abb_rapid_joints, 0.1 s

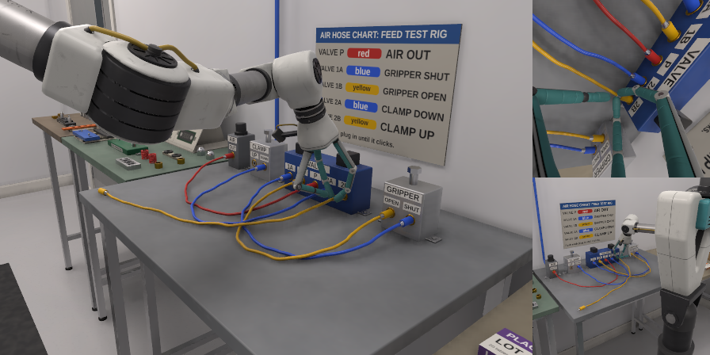R joints 42 54 -44 83 50 -69 33, 684 -511 895, 39 -9 -91, 89 -21 40, 18, tips 0 -27 168, 8 -6 194, -7 -7 194. Torso joints 449. Base. Camera -113 -937 1227, 75 58 -31, 61 -79 -1
MoveAbsJ [41.6,53.7,-44.5,82.5,50.2,-69.0,33.5], vmax, fine, tool0;
g_MoveTo 18.4;
Set_thumb [0.0,-26.7,167.6];
Set_index [7.9,-6.5,194.4];
Set_middle [-7.3,-6.7,194.1];
Set_torso [448.6];
Set_base [0.0,0.0,0.0];

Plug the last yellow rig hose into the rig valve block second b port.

MoveAbsJ [41.4,53.9,-44.4,82.7,50.2,-68.8,33.6], vmax, fine, tool0;
g_MoveTo 25.8;
Set_thumb [0.0,-27.0,167.4];
Set_index [-15.0,-6.0,186.5];
Set_middle [14.9,-4.3,185.8];
Set_base [0.0,-0.2,0.0];
